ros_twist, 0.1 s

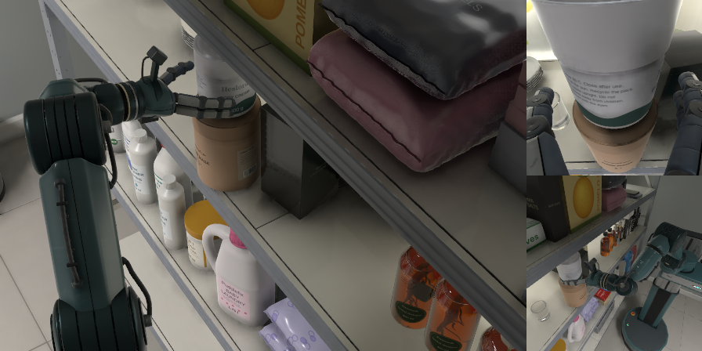R 517 -412 212, 0 -97 -23, -100 0 0, 106, tips 0 -64 122, 10 63 123, -10 63 123. Camera -379 59 1034, 59 -38 -71, -55 -84 0

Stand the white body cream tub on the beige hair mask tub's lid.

twist: {linear: {x: -0.002, y: 0.191, z: 0.002}, angular: {x: 0.00, y: 0.00, z: 0.00}}
gripper: {position: 0.106}
thumb: {thumb_x: 0.000, thumb_y: 0.000, thumb_z: 0.000}
index: {index_x: 0.000, index_y: 0.000, index_z: 0.000}
middle: {middle_x: 0.000, middle_y: 0.000, middle_z: 0.000}
